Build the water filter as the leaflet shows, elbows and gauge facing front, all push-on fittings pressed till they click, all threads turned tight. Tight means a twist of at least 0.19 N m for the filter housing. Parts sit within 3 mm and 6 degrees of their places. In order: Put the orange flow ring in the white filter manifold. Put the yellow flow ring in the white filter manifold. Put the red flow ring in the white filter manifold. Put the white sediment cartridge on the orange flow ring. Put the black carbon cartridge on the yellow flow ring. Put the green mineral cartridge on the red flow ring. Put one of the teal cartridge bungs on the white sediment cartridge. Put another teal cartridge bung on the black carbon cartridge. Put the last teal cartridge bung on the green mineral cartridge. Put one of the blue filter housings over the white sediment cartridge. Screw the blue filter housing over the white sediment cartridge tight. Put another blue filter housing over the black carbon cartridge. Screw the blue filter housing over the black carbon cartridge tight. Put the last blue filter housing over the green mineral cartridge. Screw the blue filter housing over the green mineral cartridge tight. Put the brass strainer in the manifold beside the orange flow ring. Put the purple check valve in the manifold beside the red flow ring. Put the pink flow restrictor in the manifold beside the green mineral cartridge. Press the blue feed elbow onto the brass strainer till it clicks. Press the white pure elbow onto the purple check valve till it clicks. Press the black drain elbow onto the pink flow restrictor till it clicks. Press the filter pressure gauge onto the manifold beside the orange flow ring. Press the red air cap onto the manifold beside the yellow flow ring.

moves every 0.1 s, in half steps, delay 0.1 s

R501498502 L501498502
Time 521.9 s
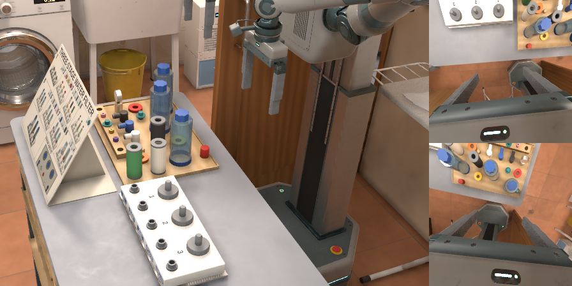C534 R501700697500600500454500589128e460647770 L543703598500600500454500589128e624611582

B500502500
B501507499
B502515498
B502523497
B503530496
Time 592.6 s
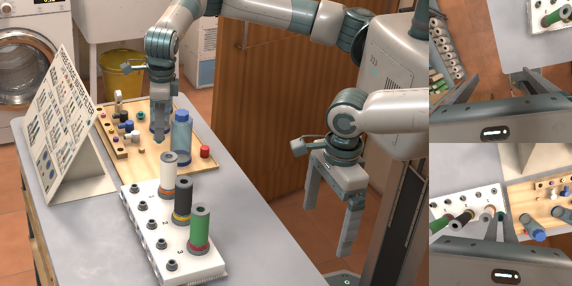C534 R483728582499600501495499600014e507660664 L568703475500600500466500594128e646610449

R534506451
hold
hold
hold
hold
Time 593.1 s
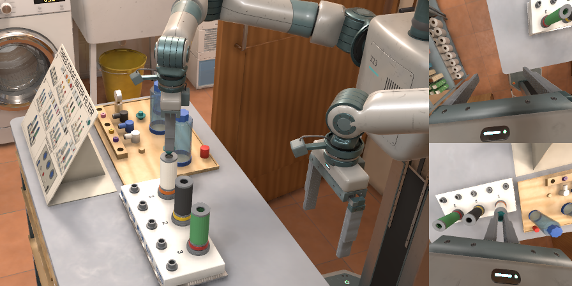C534 R487728576500600500495500600014e506660659 L568703476500600500466500594128e646610449

hold
hold
R499500504
hold
hold
hold
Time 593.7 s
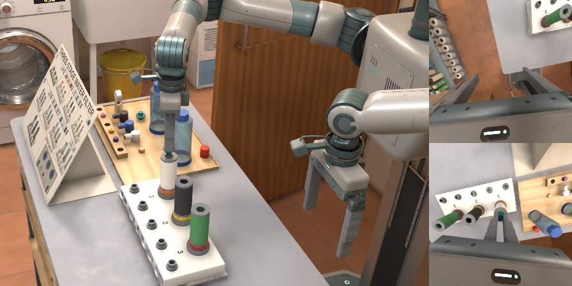C534 R487729576500600500495500600014e506661659 L568703475500600500466500594128e646610449

hold
R503504503501500498500
R503512503
R503518503
R501520502
R502518501
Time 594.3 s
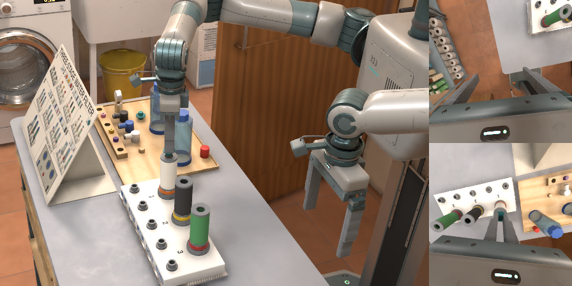C534 R487731576501600500495500600014e506662659 L568703475500600500466500594128e646610449

R502514501
hold
hold
hold
R503508505
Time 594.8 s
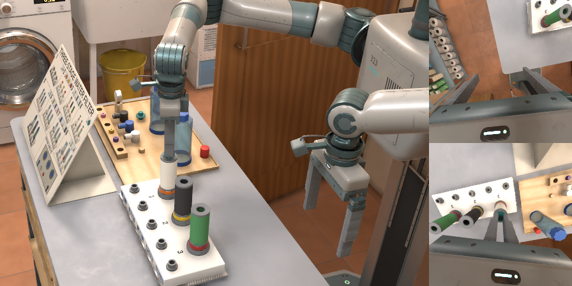C534 R487733576500600500495500600014e506663659 L568703476500600500466500594128e646610449

R503514505
R503518505
R503520505
R502522507
R502524507
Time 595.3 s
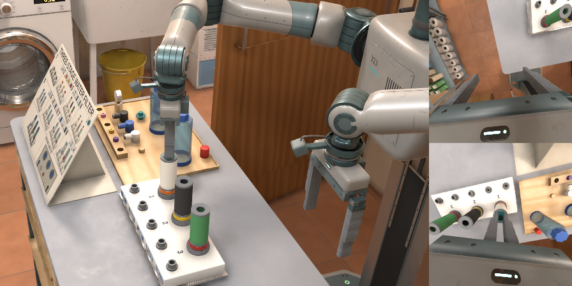C534 R487734576500600500495500600014e506664659 L569703475500600500466500594128e645610449

R502524507
hold
hold
R501512504
R501500502
R501498502
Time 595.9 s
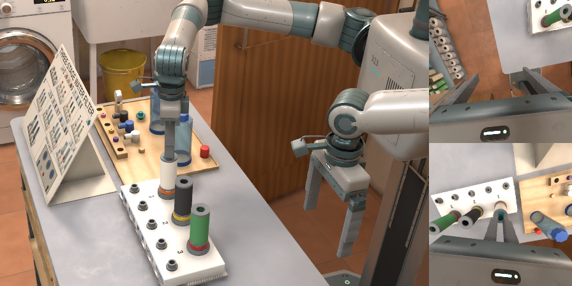C534 R487734576500600500495500600014e506664659 L569703475500600500466500594128e645610449

R501498502500500500510
hold
R503498503
hold
hold
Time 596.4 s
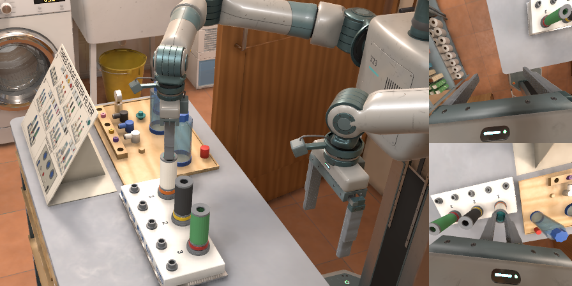C534 R487734576500600500495500600024e506664659 L568703476500600500466500594128e646610449

hold
R501470502
R498442508
R485422533
R467430566
R450462598500502500500e512482568
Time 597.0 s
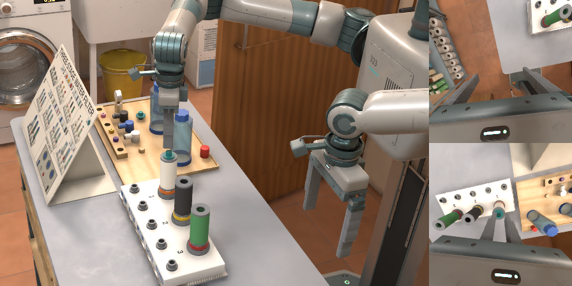C534 R484723580500600500495500600024e507659663 L568703475500600500466500594128e646610449

R440500620500502500503
R437530630
R438544632500502500500
R445548632502504501500
R449548631502504501500
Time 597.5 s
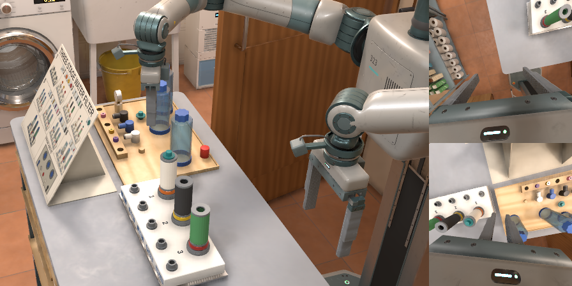C534 R472727605501600499496501600027e510661679 L568703476500600500466500594128e646610449

R457548633
R460548636500502500500e532522577
R466548638
R472548640500504500500
R478548639
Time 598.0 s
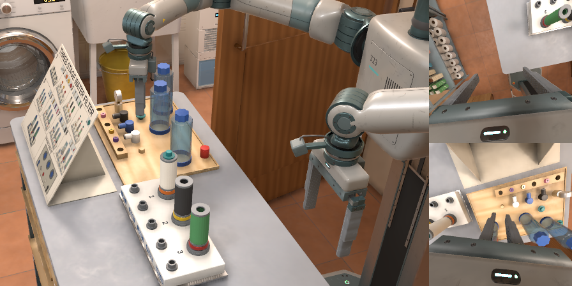C534 R462739638501600500499501600027e519668701 L568703476500600500466500594128e646610449

R482548640501504502500
R488548642
R492548641
R496554636500502500500
R497562624
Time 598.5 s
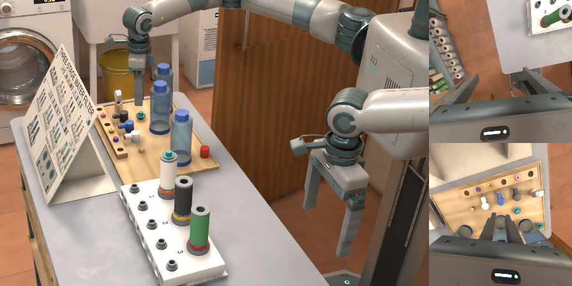C534 R459751669500600499501501600027e529674716 L568703476500600500466500594128e646610449

R499570587502502501500e519518522
R499572548502502501500e503518503
R500550515e497514495
hold
hold
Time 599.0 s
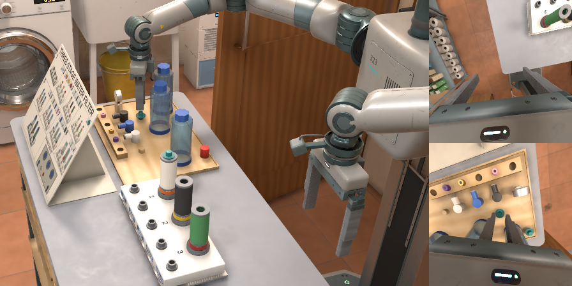C534 R458764680501600500502500600027e531677719 L568703476500600500466500594128e645610449

hold
hold
hold
hold
R503496497
R503496497
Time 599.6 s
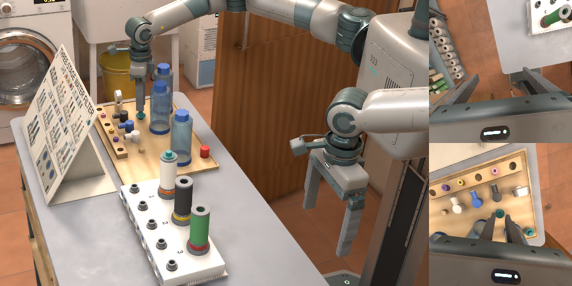C534 R458764680501600500502500600027e532677719 L568703476500600500466500594128e645610449

hold
hold
R502514499
R502530499
R502538499
R502530499499500502500
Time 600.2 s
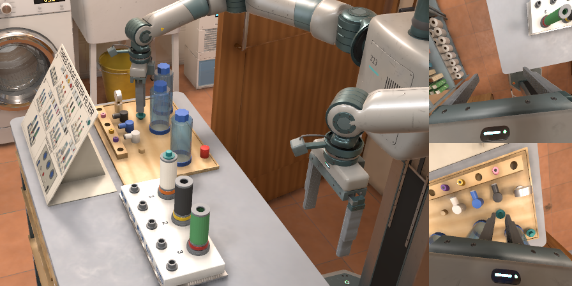C534 R458767680501600500502500600027e531679718 L568703476500600500466500594128e645610449

R502518499
hold
hold
R502498499500500500473
hold
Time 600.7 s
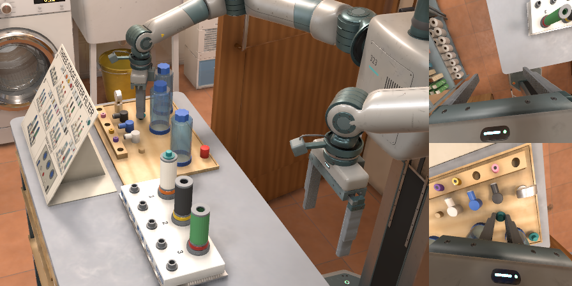C534 R458770680500600500502500600027e531680719 L568703476500600500466500594128e645610449

hold
hold
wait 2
R501470490
R499442473
R493420436
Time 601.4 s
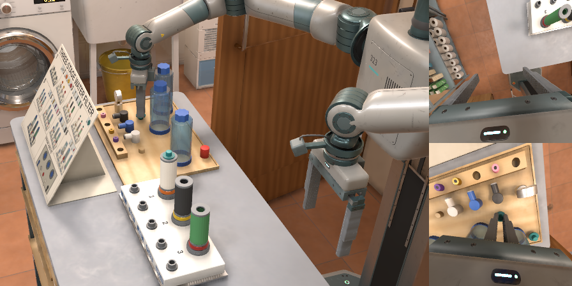C534 R458768679500600500502500600014e531679718 L568703476500600500466500594128e645610449

R489420397
R487430368502498501500
R489442354
R492448350500498500500e440476411
R496448349
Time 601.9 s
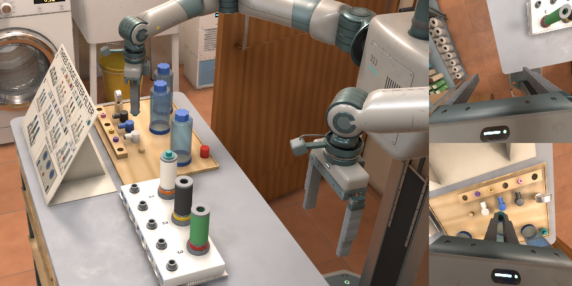C534 R455753654500600501501499600014e521674704 L568703476500600500466500594128e645610449

R504446352498498499500
R510448351
R518448351500496500500
R526448354
R536446356
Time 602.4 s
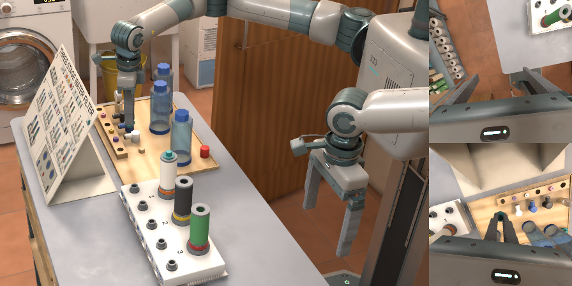C534 R456743624500600500500500600014e512670688 L568703476500600500466500594128e646610449

R545446359498498501500e474472406
R557446362e479466405
R566448367498498499500
R573448371
R580450375500498500500
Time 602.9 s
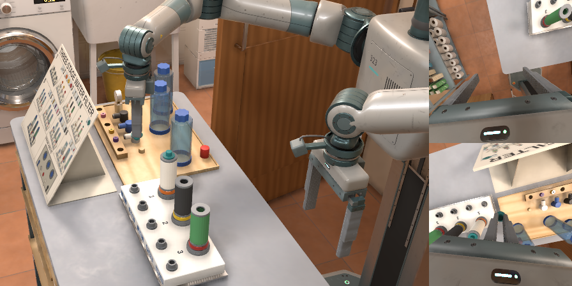C534 R467731590500600500498500600014e506662664 L568703476500600500466500594128e646610449

R588458377500496500500
R594472379
R599490382
R600504387498498499500
R586520406
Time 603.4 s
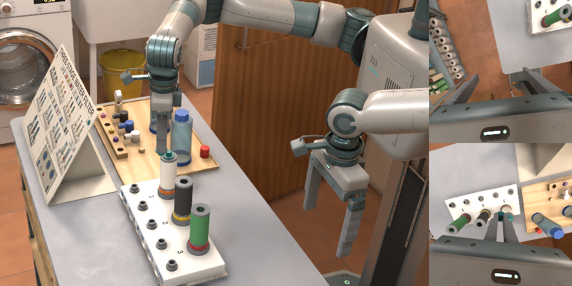C534 R487724562499600501496499600014e506658643 L568703475500600500466500594128e646610449

R565528429498498499500
R540524461
hold
hold
hold
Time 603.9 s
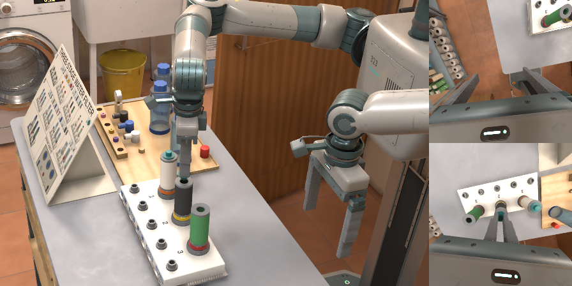C534 R498729550500600500495500600014e506661635 L568703475500600500466500594128e646610449

R501498502
hold
hold
hold
R500498506
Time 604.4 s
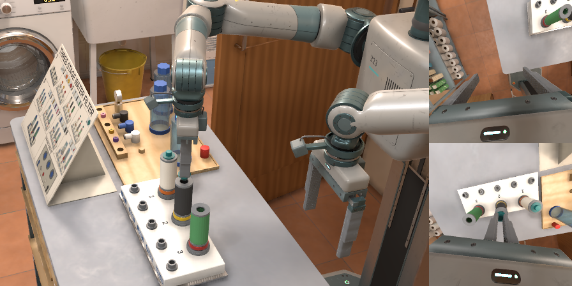C534 R498729550500600500495500600014e506661635 L568703475500600500466500594128e646610449

hold
hold
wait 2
R501504502
R501510504
R501518504e500504494
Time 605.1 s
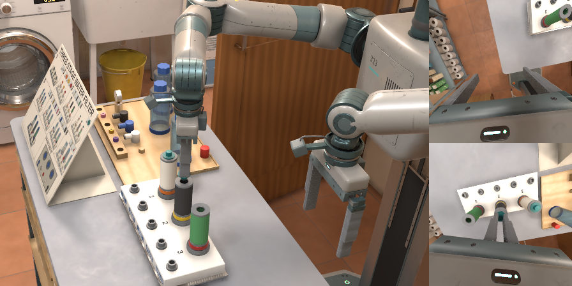C534 R498729550500600500495500600014e506661635 L568703475500600500466500594128e646610449

R501520504e499508496
R501518502
R501514502
R501508502
hold
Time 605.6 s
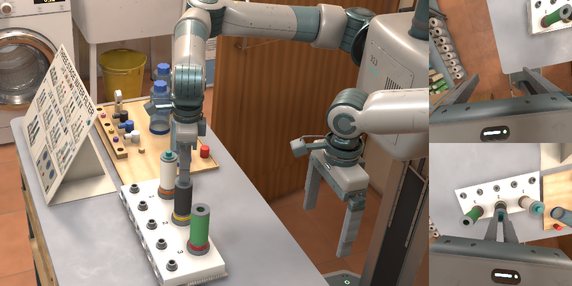C534 R497733550500600500495500600014e506662635 L568703475500600500466500594128e646610449

hold
hold
R503502505
R503506505
R503510505
R501514504
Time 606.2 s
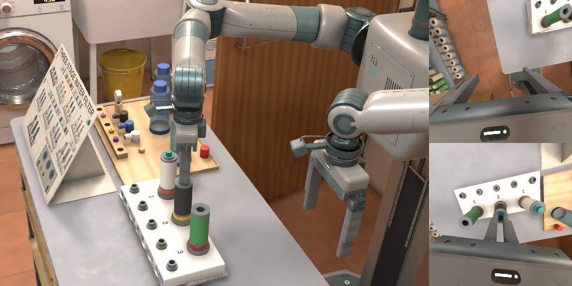C534 R498734551500600500495500600014e506663636 L568703475500600500466500594128e646610449

R501518504501500498500
R500522506
hold
hold
R501510502
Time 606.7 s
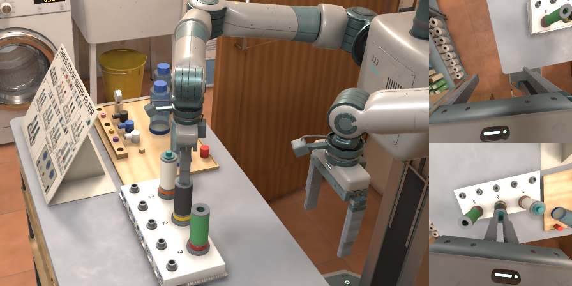C534 R498734551500600500495500600014e506663635 L569703475500600500466500594128e645610449

R501500502
R502498501
R501498502500500500510
hold
hold
